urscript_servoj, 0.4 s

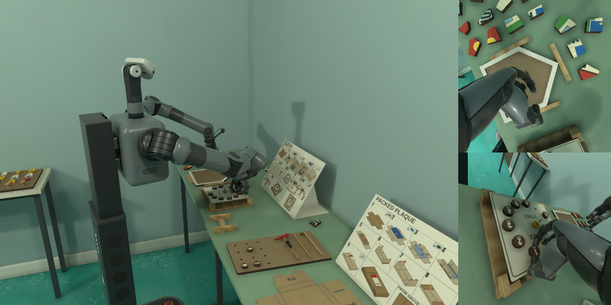R joints 62 17 -64 56 101 -72 -81, 560 48 39, 0 1 -100, -50 87 1, 10, tips 16 28 107, 25 64 109, 6 45 64, -14 43 56. L joints 72 77 -94 90 102 -53 111, 600 354 108, 8 -70 -71, -8 -71 70, 14, tips 17 -25 107, 26 -68 109, 6 -44 74, -13 -40 67. Torso joints 705. Base. Camera -291 -1381 830, 46 83 -32, 87 -49 -2
servoj([1.0888, 0.2955, -1.1095, 0.9809, 1.7705, -1.2565, -1.4159]) # right
rq_move(229) # right
set_thumb([0.016, 0.028, 0.107]) # right
set_index([0.025, 0.064, 0.109]) # right
set_middle([0.006, 0.045, 0.064]) # right
set_ring([-0.014, 0.043, 0.056]) # right
servoj([1.2488, 1.3481, -1.6392, 1.5659, 1.7875, -0.9236, 1.9414]) # left
rq_move(217) # left
set_thumb([0.017, -0.025, 0.107]) # left
set_index([0.026, -0.068, 0.109]) # left
set_middle([0.006, -0.044, 0.074]) # left
set_ring([-0.013, -0.040, 0.067]) # left
set_torso([0.705])
set_base([0.000, 0.000, 0.0000])

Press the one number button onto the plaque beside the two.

servoj([1.1003, 0.3049, -1.1304, 0.9896, 1.7907, -1.2471, -1.4120]) # right
rq_move(220) # right
set_thumb([0.016, 0.025, 0.108]) # right
set_index([0.025, 0.065, 0.109]) # right
set_middle([0.006, 0.045, 0.063]) # right
set_ring([-0.013, 0.043, 0.056]) # right
servoj([1.2480, 1.3472, -1.6392, 1.5645, 1.7878, -0.9230, 1.9406]) # left
rq_move(218) # left
set_index([0.026, -0.067, 0.109]) # left
set_base([0.000, 0.000, 0.0001])
